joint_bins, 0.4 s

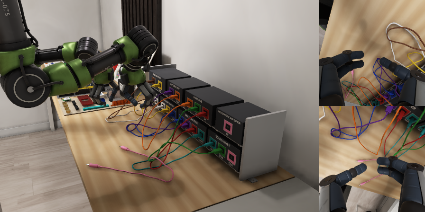R joints -9 -2 111 36 -109 77, 446 -105 948, 21 -1 -98, 51 -85 12, 21, tips 0 -19 129, 12 18 130, -12 18 131. L joints -31 -16 115 -34 -77 -118, 383 110 896, 2 -3 -100, 87 49 0, 32, tips 0 25 130, 12 -24 131, -12 -24 131. Torso joints 736. Base. Camera 114 -978 1305, 39 85 -36, 91 -42 0

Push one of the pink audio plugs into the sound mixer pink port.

122 114 134 127 172 220 42 128 128 128 128 128 128 128 128 128 128 128 128 128 128 128 65 128 128 128 128 128 128 128 128 128 128 128 128 128
